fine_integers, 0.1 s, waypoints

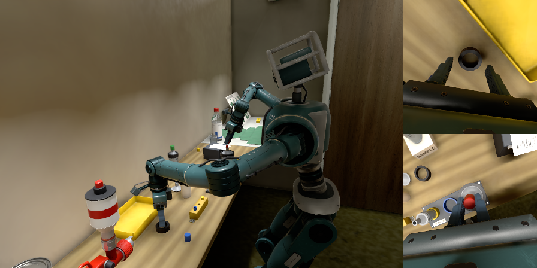R 358 -171 192, 38 -11 -92, -26 -97 0, 21. L 492 366 51, 0 0 -100, 50 -87 0, 66. Base. Camera 66 1090 606, 32 -91 -28, -95 -32 -5
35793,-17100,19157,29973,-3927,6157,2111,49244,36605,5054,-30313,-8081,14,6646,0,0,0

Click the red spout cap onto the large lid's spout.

35851,-17284,17960,29974,-3927,6157,986,49311,36497,5166,-30314,-8083,7,6646,-55,-62,3
